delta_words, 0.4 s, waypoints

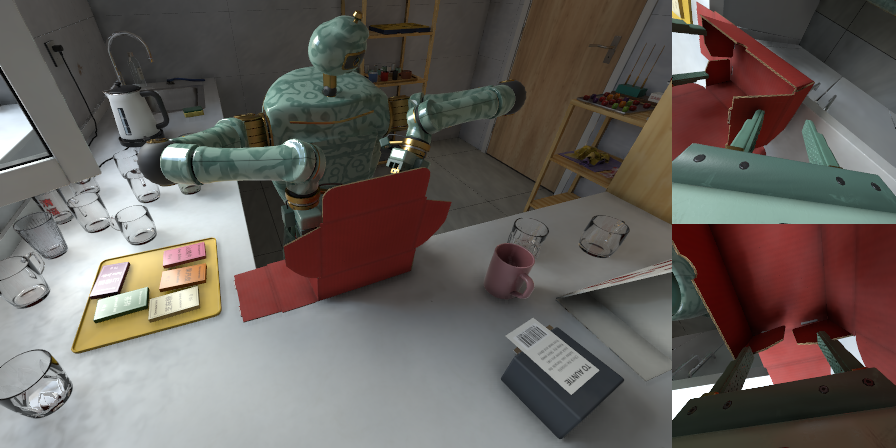R -70 480 537, -1 100 0, 37 0 -93, 89. L 148 447 670, -32 84 -45, 71 52 47, 54. Base. Camera 1369, 0 61 79, 100 1 0

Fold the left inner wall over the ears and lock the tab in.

R down 11 near 2 tipaway 0 open 1 L left 25 down 28 near 16 tipaway 3 cw 2 tipright 2 open 1 B500500500
